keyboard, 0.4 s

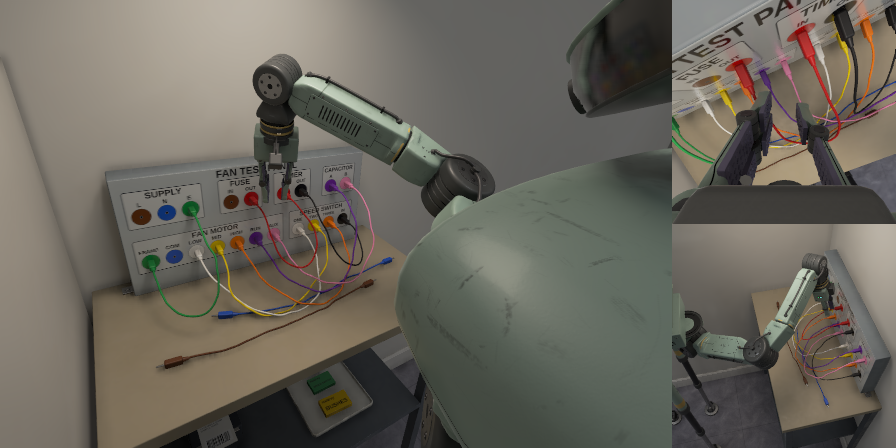R -115 295 714, -8 96 28, 99 4 13, 26. Base. Camera 529, 3 46 89, 100 -7 0

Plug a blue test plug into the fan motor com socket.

> d112 f8 w34 e17 j1
